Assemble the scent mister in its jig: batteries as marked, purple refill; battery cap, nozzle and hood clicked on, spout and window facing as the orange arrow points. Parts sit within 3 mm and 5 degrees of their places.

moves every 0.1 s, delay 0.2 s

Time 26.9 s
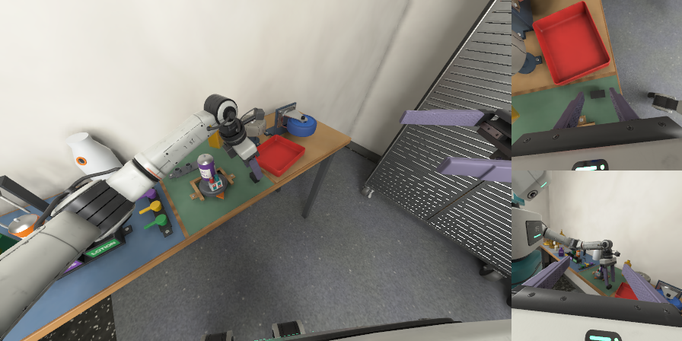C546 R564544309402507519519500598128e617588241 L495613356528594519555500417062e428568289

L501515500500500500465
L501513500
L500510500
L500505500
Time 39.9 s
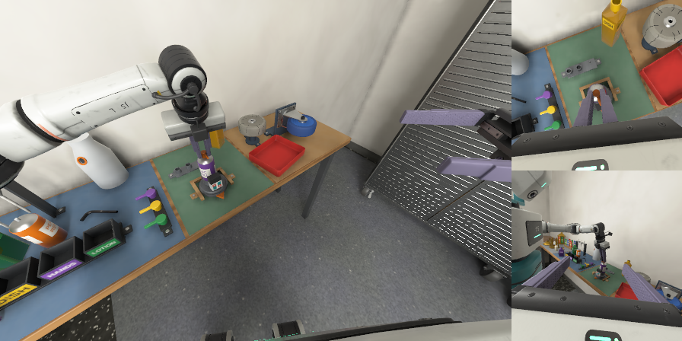C546 R564544309402507519519500598128e617588241 L456588351485593533591500542016e404538288

hold
L500508500
L500502499498500500518
L500501499
hold
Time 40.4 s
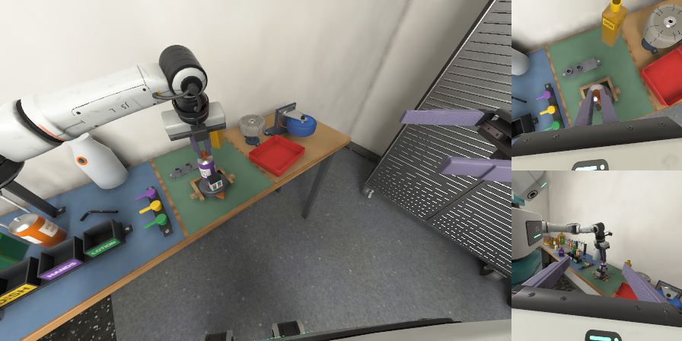C546 R564544309402507519519500598128e617588241 L456588350485593533591500542016e404537287

L500500500
hold
hold
hold
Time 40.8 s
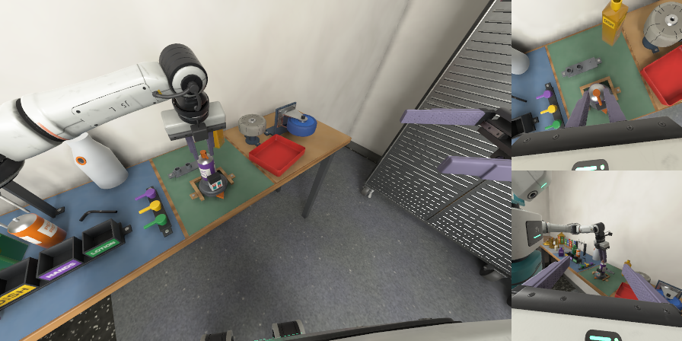C546 R564544309402507519519500598128e617587241 L456588350485593532591500542034e405537287

L500492500
L498484500
L491477501
L480476501500499500540
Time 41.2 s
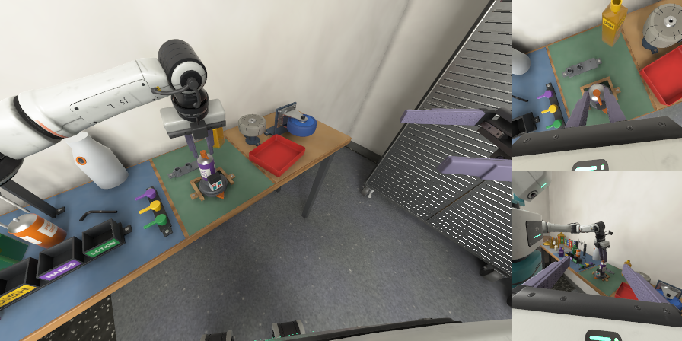C546 R564544309402507519519500598128e617587241 L456584350485593532591500542034e405536287

L466481502500498500540
L455489503501498500540
L449492504501498501540
L448492504501498501540
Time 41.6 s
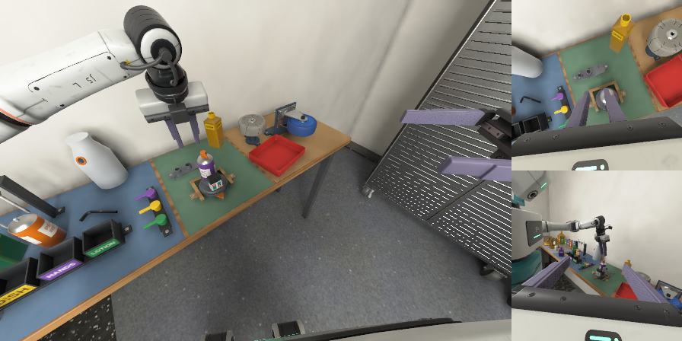C546 R564544309402507519519500598128e617587241 L442576351484593532590500544036e397532283

L449492504501497501526
L449493504502497501500
L448493504502498501500
L448493504501498501500
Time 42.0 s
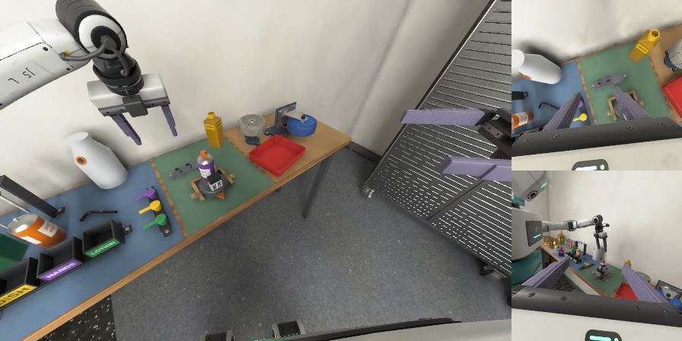C546 R564544309402507519519500598128e617587241 L420573352482592534588500547084e386532274

L449493504501497501500
L450493504501497501500
L449493503501498501500
L449493504502498501500e489497486
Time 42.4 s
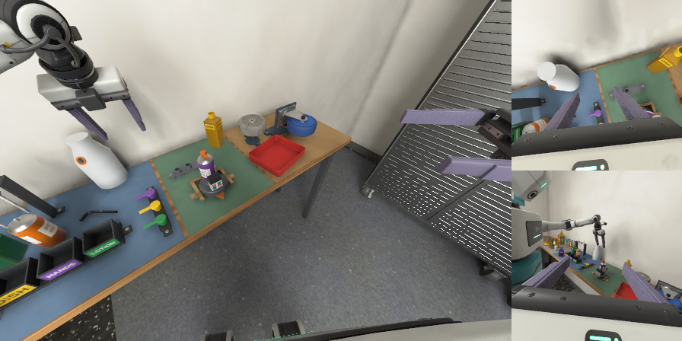C546 R564544309402507519519500598128e617587241 L397570354480592534587500550084e379532267

L449493504502497501500e491495488
L449493504502497501500
L452497503
L457503503501498501500
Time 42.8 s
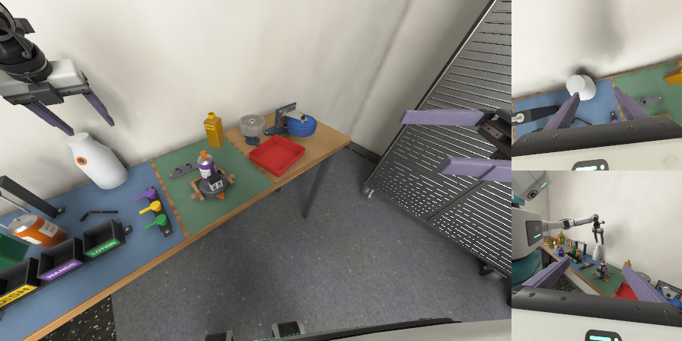C546 R564544309402507519519500598128e617588241 L375567355478591536585500553084e375531262

L472510502501498501500
L487514501
L495510500
hold
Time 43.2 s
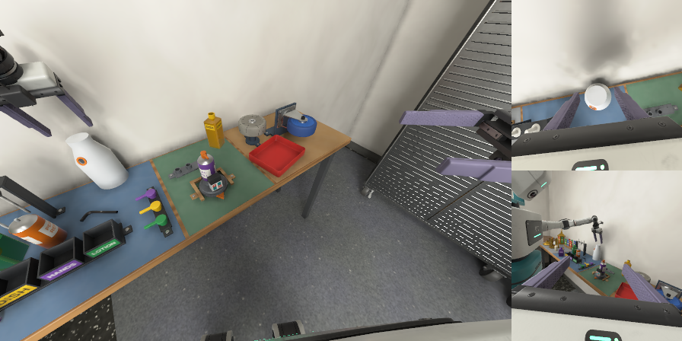C546 R564544309402507519519500598128e617588241 L362571356477590536584500555084e373533260

hold
hold
hold
L501507501
L502513501501501501500
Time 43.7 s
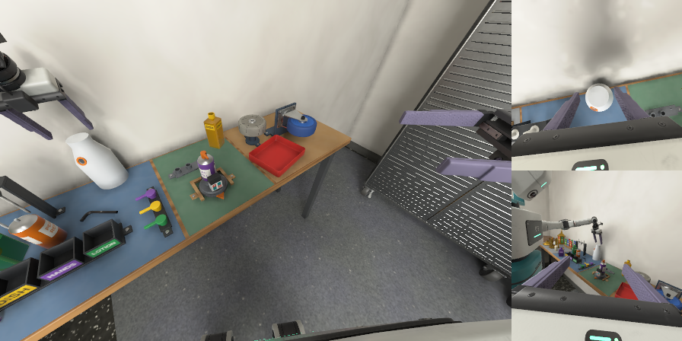C546 R564544309402507519519500598128e617588241 L361571356476590536584500555084e373533260

L501517501
L500517500
L500515500
L500511500
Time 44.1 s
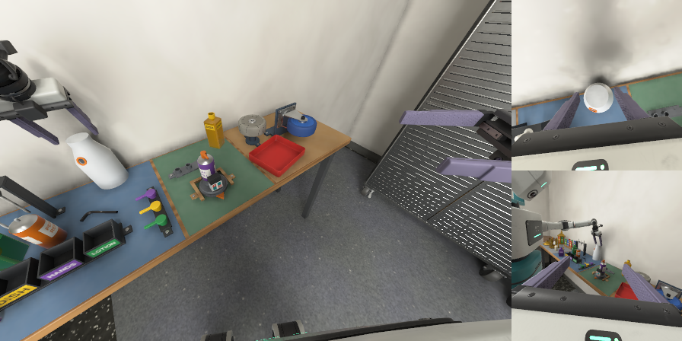C546 R564544309402507519519500598128e617588241 L362578357476590537584500554084e372536259

L501506500
hold
L500500500
L500500500500500500460
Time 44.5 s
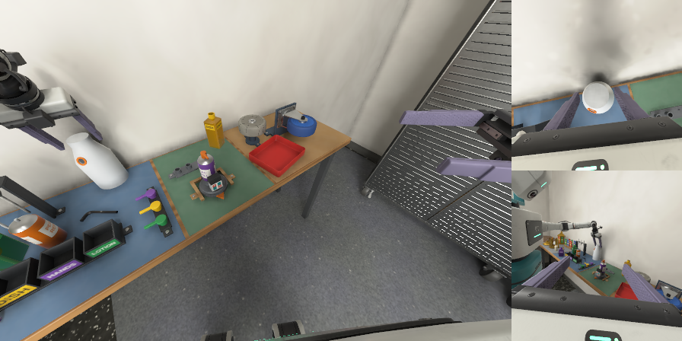C546 R564544309402507519519500598128e617588241 L362581357476590537584500554084e372537258

hold
hold
hold
hold
hold
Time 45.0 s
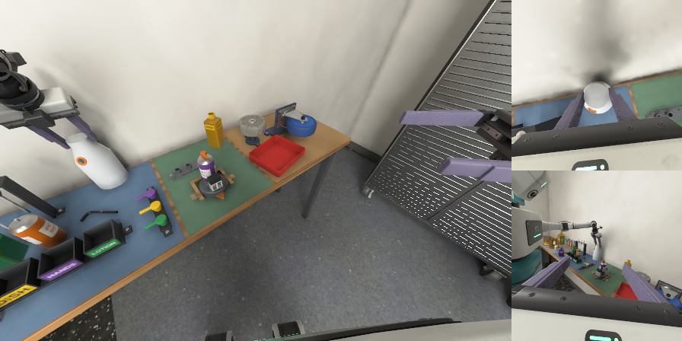C546 R564544309402507519519500598128e617588241 L362581357476590537584500554055e372537258

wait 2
L501492500
L503483497
L511474489500498500500
L520472480500495500500
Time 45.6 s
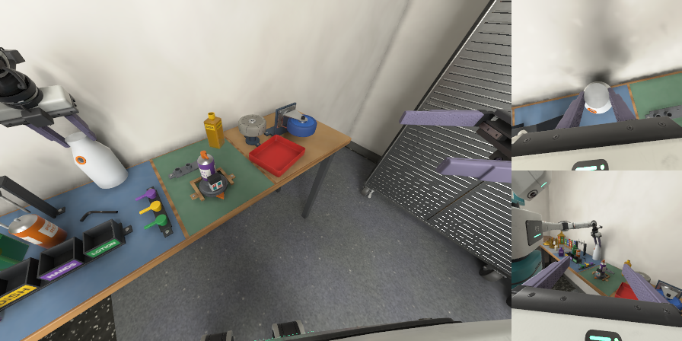C546 R564544309402507519519500598128e617588241 L363578356476590537584500554055e372536258

L529474473500494500500
L535479469499493500500
L540482469499492499500
L542482472499492499500
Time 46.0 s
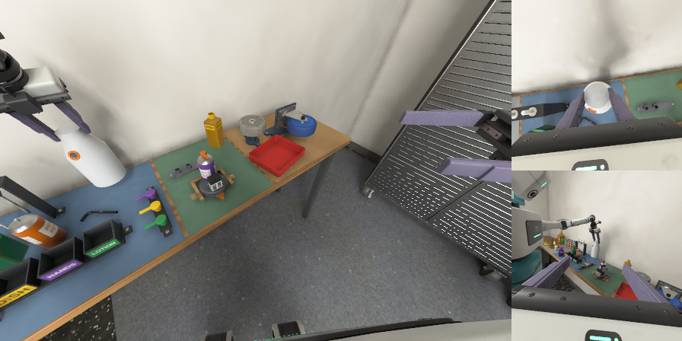C546 R564544309402507519519500598128e617588241 L374567346473589535579500561055e370533255

L544481475499492500500e506487507
L546481479500492500500e511477511
L548481483500491500500e516469514
L549481487499491499500e522462516
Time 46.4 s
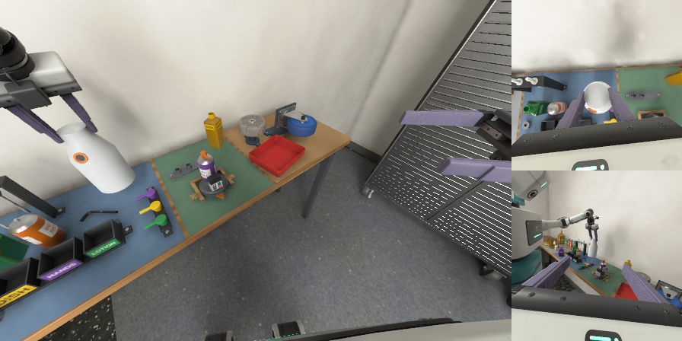C546 R564544309402507519519500598128e617588241 L393559335469589532571500570055e372527258

L549480492499491499500e527459516
L549480497500491500500e533459517
L549480502500491500500e540458516
L549480507500492500500e546458514
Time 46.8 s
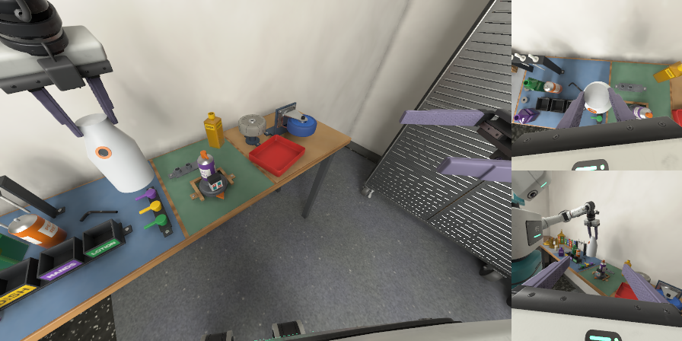C546 R564544309402507519519500598128e617588241 L415550331465590527561500579055e384510265

L548480511500492500500e552461511
L547481514500492500500e557465509
L546482519501492499500e561472509
L545483522501493500500e561486513
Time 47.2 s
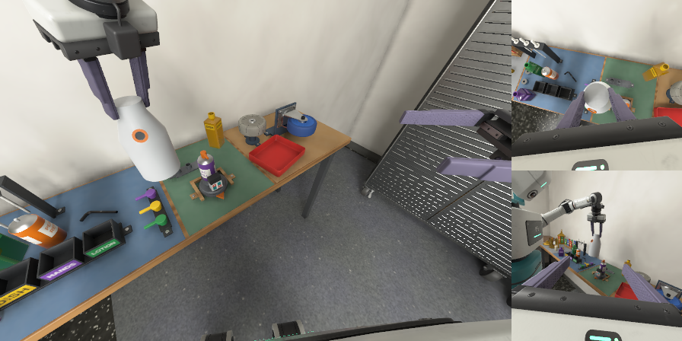C546 R564544309402507519519500598128e617588241 L435542335461590521550501587055e407492271

L542490524501494500500e558502517
L537500524501494500500
L525509517501496500500
L513513509501498500500
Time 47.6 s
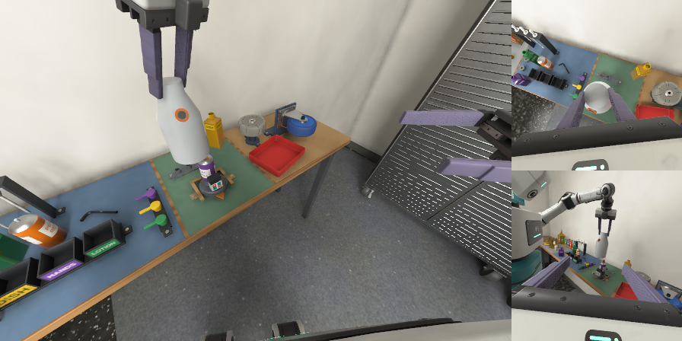C546 R564544309402507519519500598128e617588241 L454537345460590517540501592055e433492278

L503509504
hold
L500500500
hold
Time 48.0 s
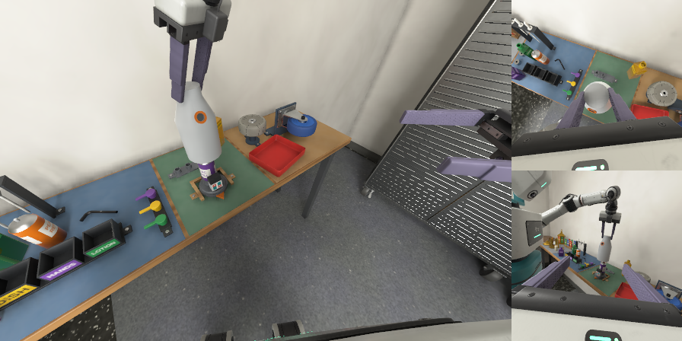C546 R564544309402507519519500598128e617588241 L457541348459590517539500592055e437494280

hold
L500505500
L500510500
L500515500
L500519500
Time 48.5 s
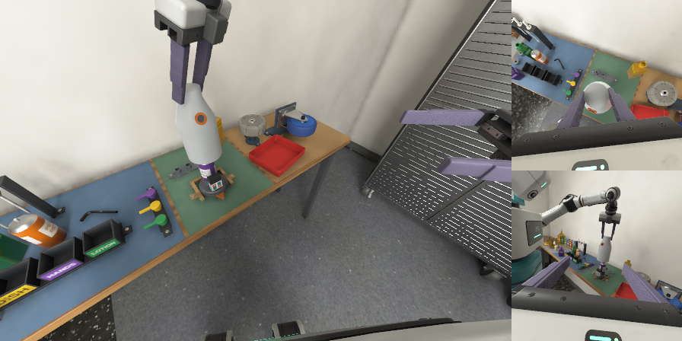C546 R564544309402507519519500598128e617588241 L457544348459590517539500592055e436495280

L499525500500499500500
L499531500
L500534500
L500534500
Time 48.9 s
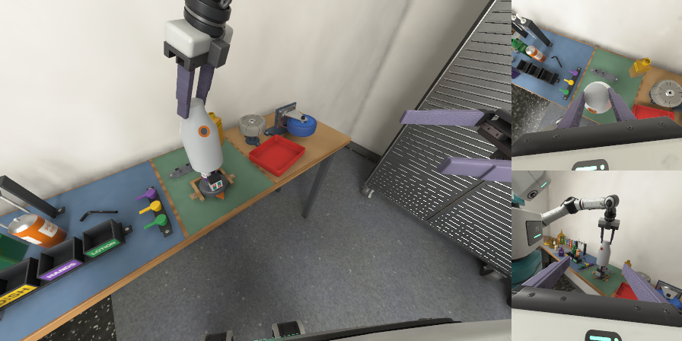C546 R564544309402507519519500598128e617588241 L457554348459590517538500593055e433498282

L500532500
L501531499
L500525499
L500518500
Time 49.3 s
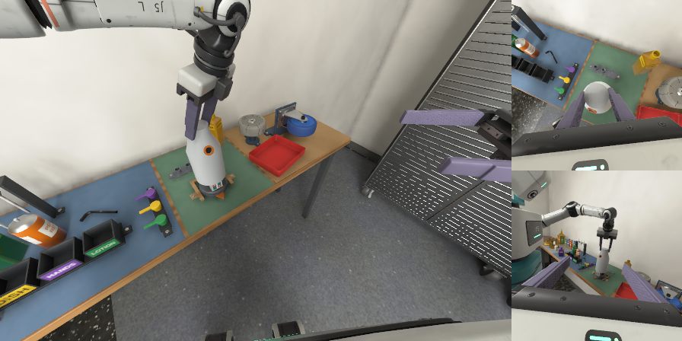C546 R564544309402507519519500598128e617588241 L457569348459590517538500593055e430503285

L500513500500500500500
L500511500
L500511500
L499511500
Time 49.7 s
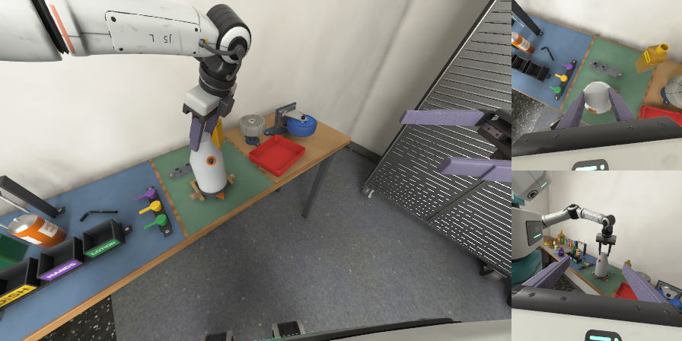C546 R564544309402507519519500598128e617588241 L457576348459590517538500592055e430505286

L499511500
L499515501
L499516501
hold
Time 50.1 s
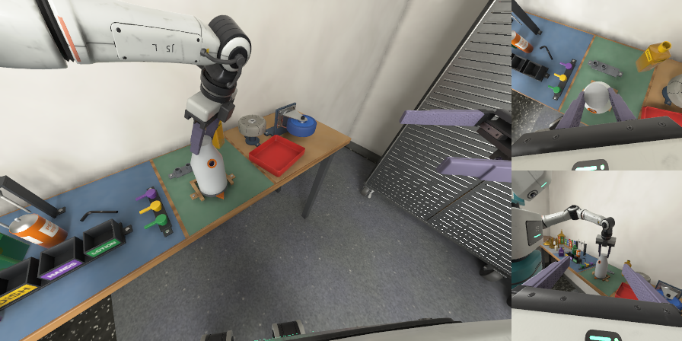C546 R564544309402507519519500598128e617588241 L457578348459589517538500593055e429507287

hold
L499508500
L500502500500500500525
L500500500
hold
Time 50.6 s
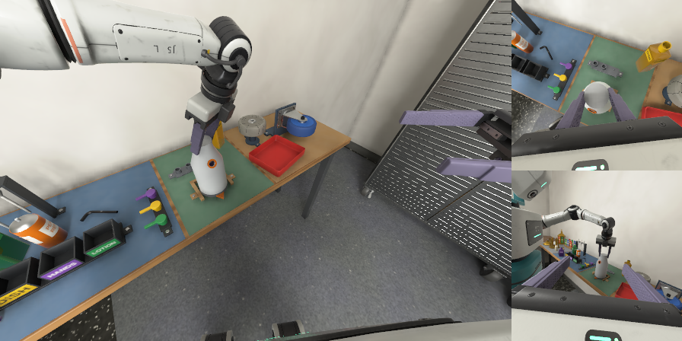C546 R564544309402507519519500598128e617588241 L457577348459589517538500593055e430506287

hold
hold
hold
hold
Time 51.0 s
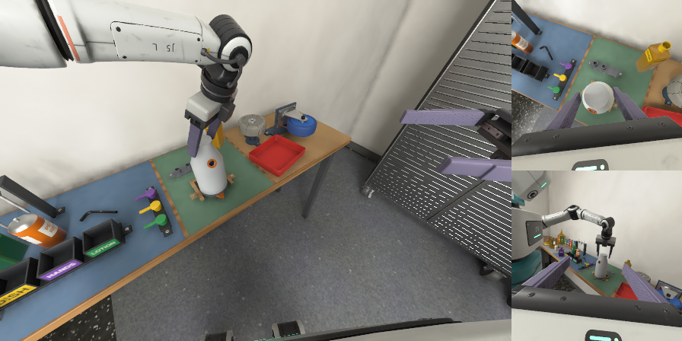C546 R564544309402507519519500598128e617588241 L457577348459589517538500593080e430506286

hold
L500493500
L500486500
L499478497
L496473493
L490474482
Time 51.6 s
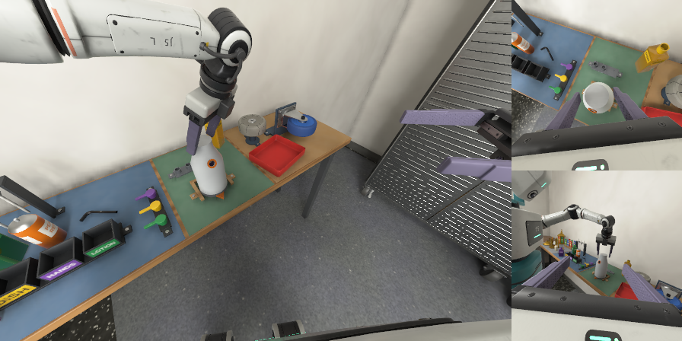C546 R564544309402507519519500598128e617588241 L457573347459589517538500593080e430504285

L484478471e475478482
L481487466e470480480
L481495467
L485500474499500500500
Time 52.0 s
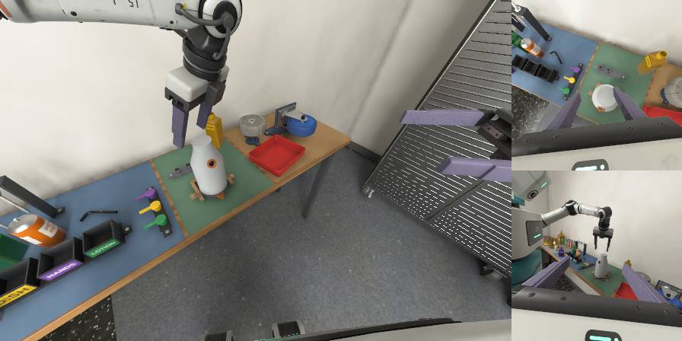C546 R564544309402507519519500598128e617588241 L452563338459589518538499592080e420495278

L490500482
L496500491
L499500497
hold
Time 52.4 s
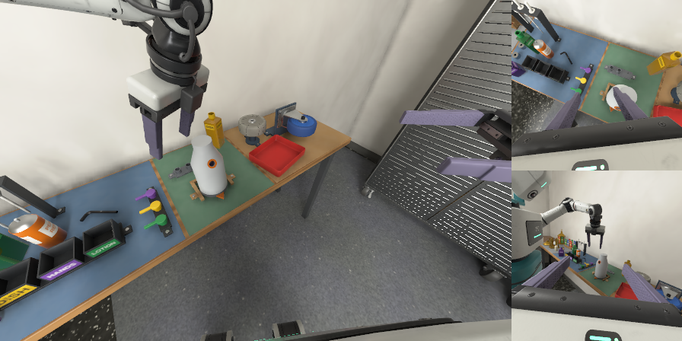C546 R564544309402507519519500598128e617588241 L446562328459589518538499592080e413493274

hold
hold
hold
hold
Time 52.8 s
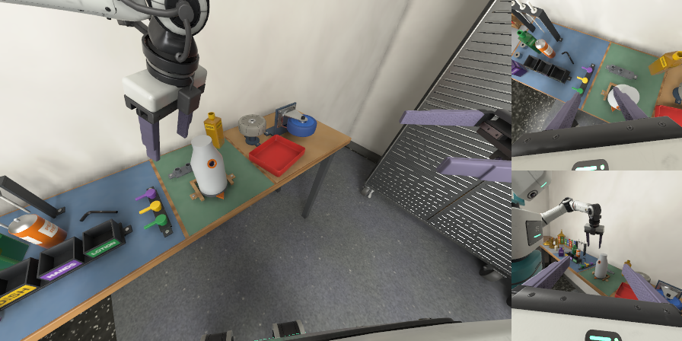C546 R564544309402507519519500598128e617588241 L446563328459589517538500592080e413493274

hold
hold
hold
hold
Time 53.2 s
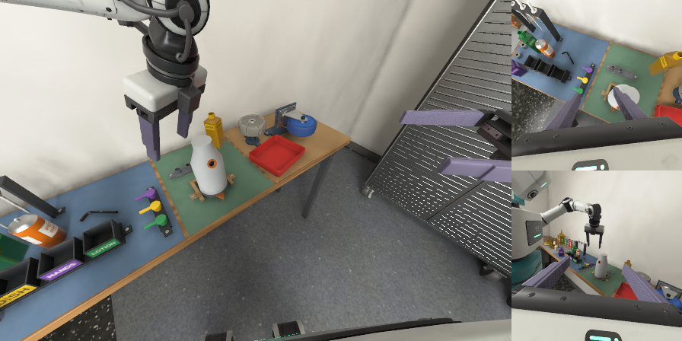C546 R564544309402507519519500598128e617588241 L446563328459589517538500592080e413493274

done
